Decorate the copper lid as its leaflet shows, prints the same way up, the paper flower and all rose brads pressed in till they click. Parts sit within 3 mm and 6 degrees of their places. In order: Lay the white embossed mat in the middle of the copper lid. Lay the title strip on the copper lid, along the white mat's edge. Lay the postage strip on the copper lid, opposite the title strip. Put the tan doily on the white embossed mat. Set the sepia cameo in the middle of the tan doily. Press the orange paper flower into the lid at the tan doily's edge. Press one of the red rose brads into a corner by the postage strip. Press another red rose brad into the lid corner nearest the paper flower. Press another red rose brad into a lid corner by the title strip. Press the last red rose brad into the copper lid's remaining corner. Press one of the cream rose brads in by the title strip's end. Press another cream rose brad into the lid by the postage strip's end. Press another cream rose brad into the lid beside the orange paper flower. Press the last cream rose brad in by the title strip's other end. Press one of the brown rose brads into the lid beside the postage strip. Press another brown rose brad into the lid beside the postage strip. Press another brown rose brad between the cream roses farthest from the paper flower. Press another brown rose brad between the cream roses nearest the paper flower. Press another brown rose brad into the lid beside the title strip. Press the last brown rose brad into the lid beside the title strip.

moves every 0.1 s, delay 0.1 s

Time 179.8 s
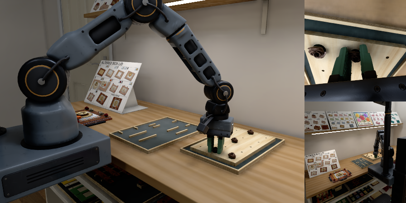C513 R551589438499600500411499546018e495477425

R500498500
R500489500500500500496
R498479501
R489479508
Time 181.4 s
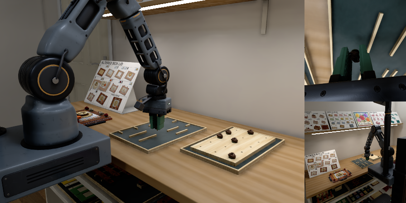C513 R500580475500600499411500546017e466460443

R456500533
R457500533
R457499533
R456499534
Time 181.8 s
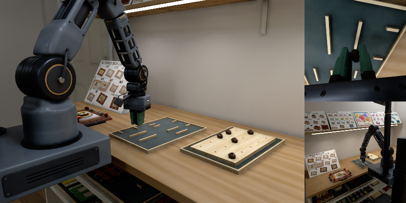C513 R478580491500600499411501546017e456459450

R456500534
R457501534
R457500533
R456500533
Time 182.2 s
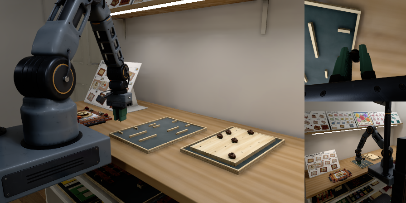C513 R460580504500600499411501546017e447461456

R456501534
R456502534
R457501534
R457502534
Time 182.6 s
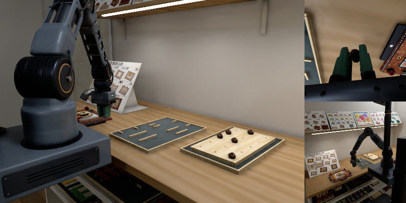C513 R441580518500600499411501546017e438465463

R458503533
R462504529
R469505524
R480508516
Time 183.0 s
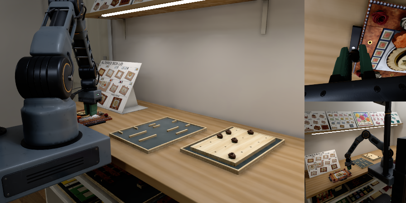C513 R427582529500600499411501546017e430471470

R489511509
R495508504
R499503501
hold
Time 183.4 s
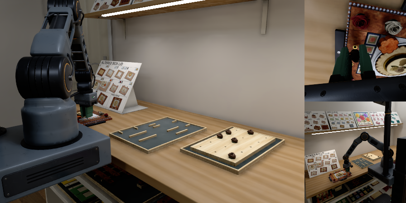C513 R424585531500600499411500546017e428474472

hold
R500503500
R500507500
R500508500
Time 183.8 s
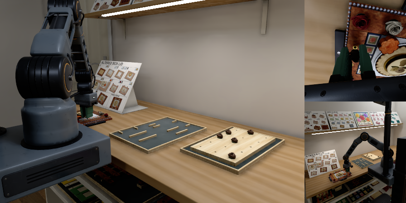C513 R424587531500600499411500546017e428475473

R501507500
R501508499
R500509499
R500506500
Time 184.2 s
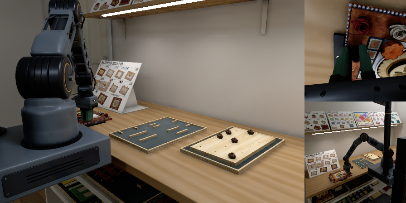C513 R424590531500600499411500546017e428477474

hold
hold
R500504500500500500490
hold
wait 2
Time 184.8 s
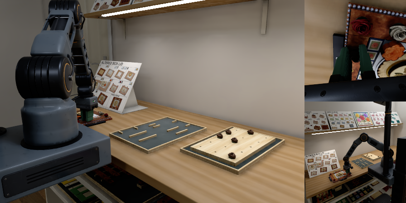C513 R424590531500600499411500546017e428477474

hold
R500504500500500500492
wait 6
R500507499
R500511499
hold
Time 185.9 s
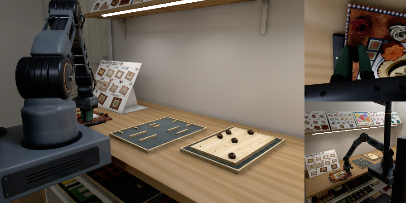C513 R424590531500600500411500546015e428477475

hold
R500506500
R500502500499500500515
R500501500
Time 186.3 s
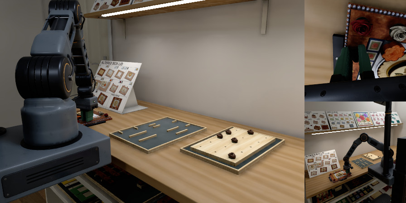C513 R424590531500600499411500546015e428477474

hold
hold
hold
hold
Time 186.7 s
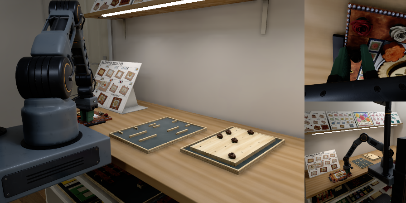C513 R424591531500600499411500546030e428477475

R500498499
R500490499
R502482499
R513481494
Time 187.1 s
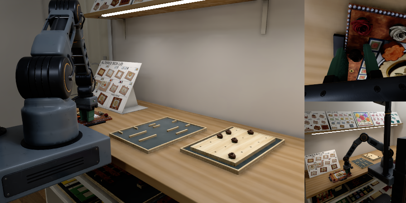C513 R424588531500600499411500546030e428475473

R526486487
R538492481
R546497477
R549500476
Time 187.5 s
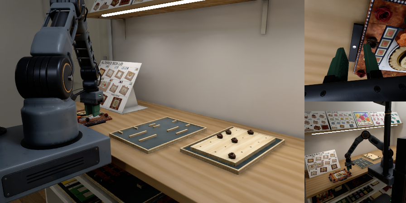C513 R437582525500600499411500546030e436469468

R549500475
R549500475
R549500475
R550500475
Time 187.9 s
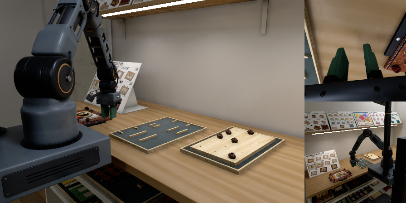C513 R458582514499600499411500546030e447466463

R549500476
R549500476
R549500475
R549500475
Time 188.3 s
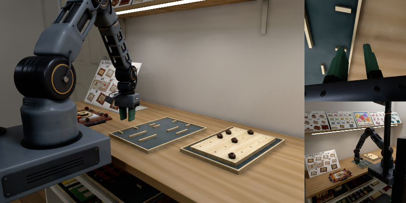C513 R479582504499600499411499546030e458465457

R549500476
R550500476
R550500475
R550500475
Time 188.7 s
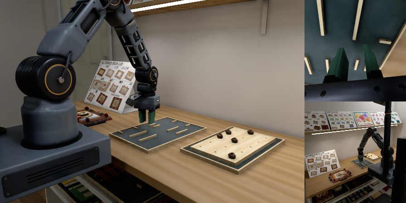C513 R500582494499600500411499546030e468466452

R550500476
R549500476
R549500475
R550500476
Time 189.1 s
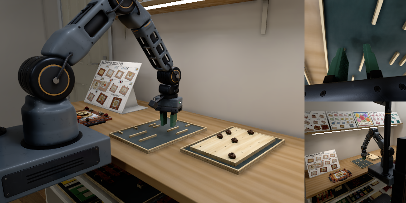C513 R522582483499600500411499546030e479471446

R549500476
R549500476
R549500475
R549500475
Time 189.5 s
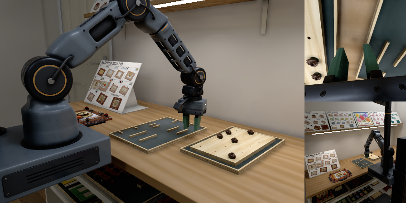C513 R543582473499600500411499546030e489478441

R549500476
R548500477
R544501478
R536501482
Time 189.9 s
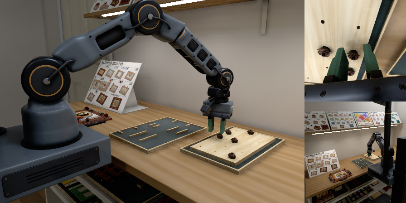C513 R564582463499600500411499546030e499489436

R527500487
R515499493
hold
hold
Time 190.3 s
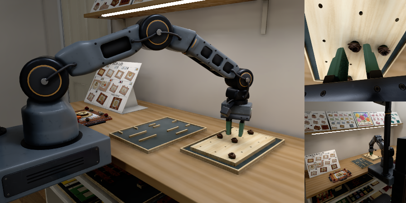C513 R574582458499600500411499546030e502495434

hold
R500509500
R500517500
R500517501
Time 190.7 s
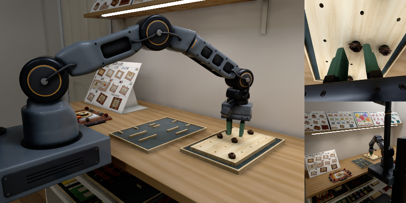C513 R573585458499600500411499546030e503497434

R500511501
R500505500
hold
hold
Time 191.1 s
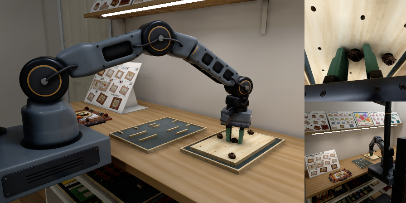C513 R574589459499600500411499546030e503499435

R500500500500500500484
hold
hold
hold
hold
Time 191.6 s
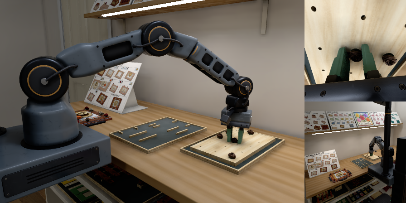C513 R574589459499600500411499546020e503499435

hold
R500494500
R500484500
R493478504
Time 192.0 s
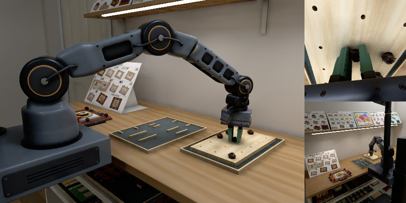C513 R574586459499600500411499546017e503497434

R481481511500500500496
R468489519
R459495525
R454498528
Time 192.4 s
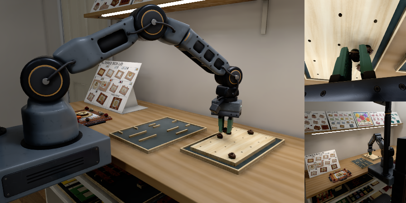C513 R561581466500600500411500546017e496485438

R452499529
R452500529
R452500529
R452500529
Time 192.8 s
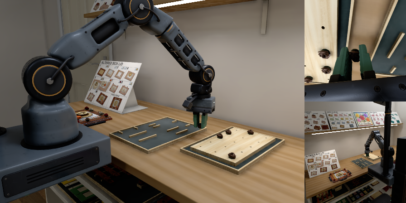C513 R538580479500600499411500546017e485475444

R452500528
R453500528
R453499529
R452499529
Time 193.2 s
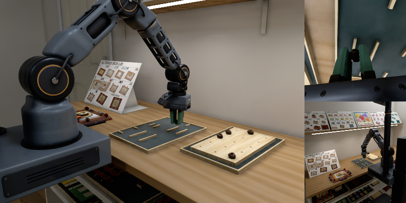C513 R520580490500600499411500546017e475470450

R452500529
R452500529
R453500528
R452500528
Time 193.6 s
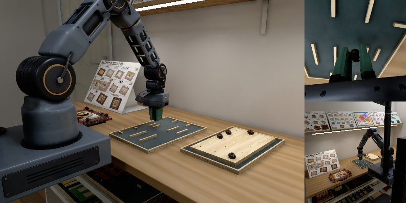C513 R499580502500600499411500546017e465467456

R452500529
R453500530
R453500529
R453500528
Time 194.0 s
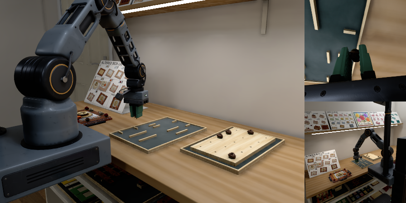C513 R478580514500600499411501546017e455468462

R452500529
R453501529
R453501529
R453501529
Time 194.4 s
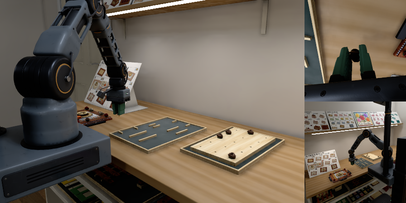C513 R455580527500600499411501546017e445470468

R453502528
R456503527
R461504523
R471507517
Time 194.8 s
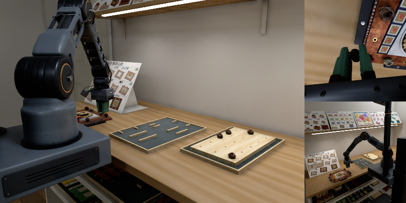C513 R438582537500600499411501546017e435476474

R483511510
R493510505
R498505502
hold
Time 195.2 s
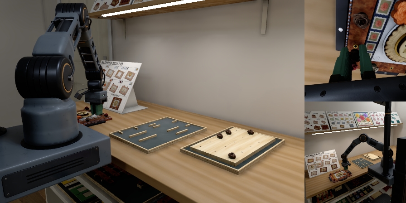C513 R434585540500600499411500546017e433479476

hold
R500504500
R500507500
R500508500
R500506500
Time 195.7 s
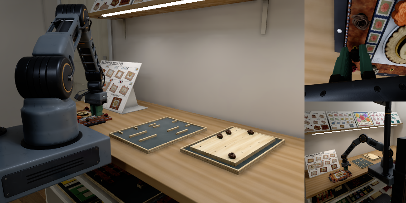C513 R433587540500600499411500546017e433481477

R500507500
R500509500
R501507500
hold
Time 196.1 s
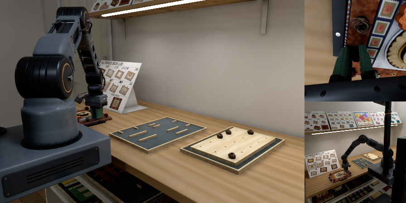C513 R433590540500600499411501546017e433482478

R500503500500500500490
hold
hold
hold
hold
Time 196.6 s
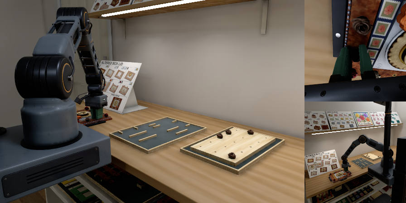C513 R433590540500600499411501546017e433482478

R500503500500500500492
hold
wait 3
R500507500
R500510500
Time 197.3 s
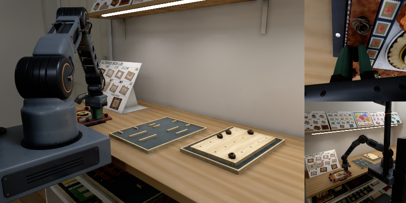C513 R433590540501600499411501546015e433482478

R500511500
hold
hold
R500513500
R500514500
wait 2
R500507500
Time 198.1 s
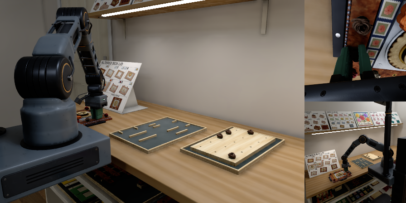C513 R433590540500600499411501546015e433483478

R500502500500499500515
R500501500
hold
R500500500
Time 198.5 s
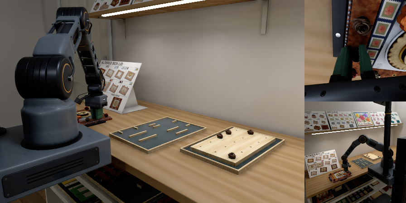C513 R433590540501600499411501546025e433482478

hold
hold
R500499500
R500491500
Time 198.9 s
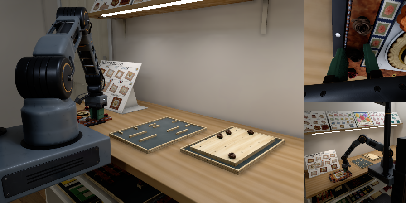C513 R433590540500600499411501546030e433482478

R502482499
R512481493500501500500
R524486487500502500500
R536493480500503500500
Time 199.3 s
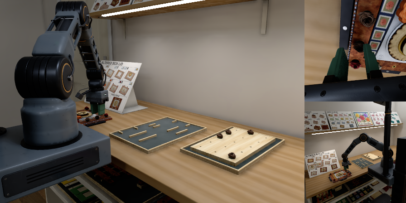C513 R439583537500600500412501547030e436476474

R543498476500504500500
R546500474499504500500
R546500474499503500500
R545500474500503500500
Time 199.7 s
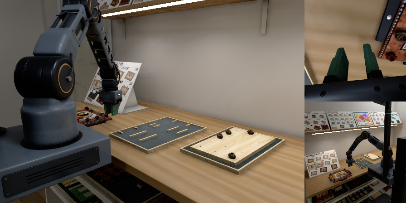C513 R458582527500600499414500551030e445472469

R546500475500504500500
R546500475500504500500
R546500474500504500500
R546500474500503499500
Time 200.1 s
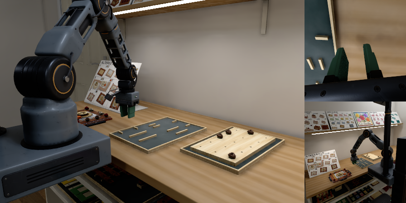C513 R480582514499600500418499557030e455469463

R546500474499503499500
R546500475499504500500
R546500475500504500500
R546500474500504499500
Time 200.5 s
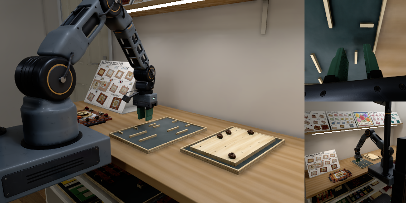C513 R498582505499600500420499561030e465470458

R546500474500503499500
R546500474500503500500
R546500474500504500500
R546500475500504499500
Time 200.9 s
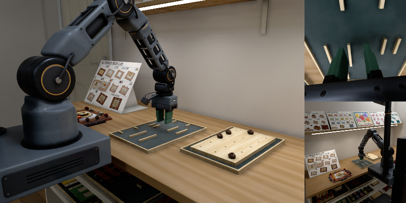C513 R518582494499600500424499565030e475472452

R545500475499504499500
R546500475499504500500
R546500474500503500500
R546500474500503499500
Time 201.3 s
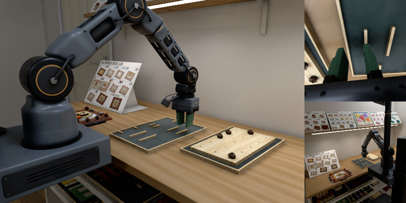C513 R537582484499600500427499569030e485477447

R546500474500504499500
R544500476500504500500
R541500478500503500500
R533500481500502499500
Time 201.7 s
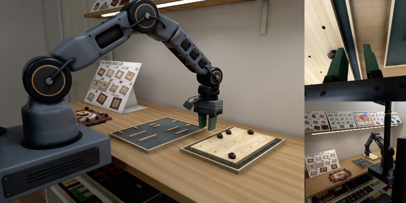C513 R559582472499600500431499573030e494485442

R524500486500502499500
R513500492
hold
hold
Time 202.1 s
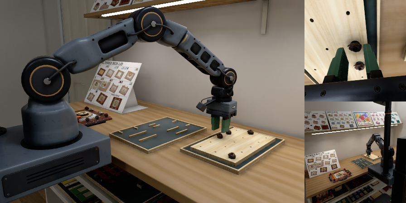C513 R563583470499600500432499573030e497489440

hold
hold
R501509501
R501516501
R500517500
